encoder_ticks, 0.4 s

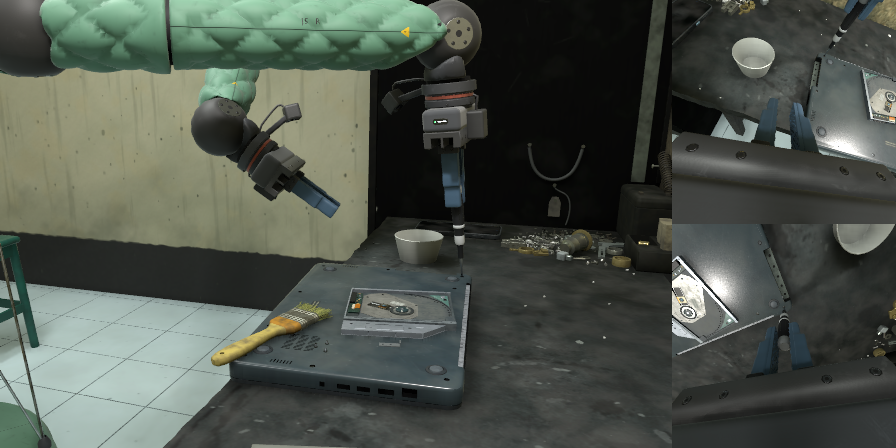R joints 88 4 -86 32 85 -84 35, 1105 -38 137, 10 3 -99, 13 99 4, 14. L joints 104 21 -124 101 37 -67 -68, 911 22 98, 81 11 -57, 14 -99 0, 16. Torso joints 534. Camera 1162 -847 292, -26 94 -24, 96 27 0
3053,2094,1067,2410,3010,1095,2448,14,3233,2282,636,3197,2464,1284,1279,16,534

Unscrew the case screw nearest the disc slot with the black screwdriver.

3048,2084,1067,2394,2995,1093,1864,0,3230,2282,635,3196,2461,1284,1281,16,538
